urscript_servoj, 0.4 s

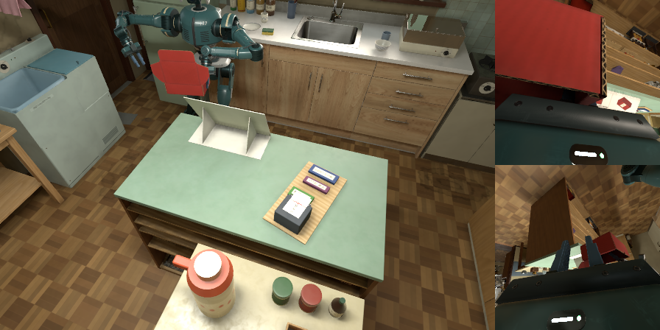R joints 108 87 -102 119 -65 66 -36, 397 -283 1030, 24 54 -81, -91 42 1, 30. L joints 84 47 -92 134 -132 91 -86, 426 161 956, 56 8 -82, -11 99 2, 9. Torso joints 388. Base. Camera 1867 832 1945, -65 -18 -74, -26 96 -1
servoj([1.8927, 1.5202, -1.7776, 2.0855, -1.1373, 1.1460, -0.6306]) # right
rq_move(186) # right
servoj([1.4719, 0.8254, -1.6126, 2.3433, -2.3019, 1.5923, -1.5055]) # left
rq_move(234) # left
set_torso([0.388])
set_base([0.000, 0.000, 0.0000])

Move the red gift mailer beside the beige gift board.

servoj([1.8925, 1.5210, -1.7778, 2.0852, -1.1369, 1.1460, -0.6318]) # right
servoj([1.4717, 0.8262, -1.6116, 2.3446, -2.3026, 1.5909, -1.5041]) # left
rq_move(255) # left
set_base([0.000, 0.004, 0.0000])
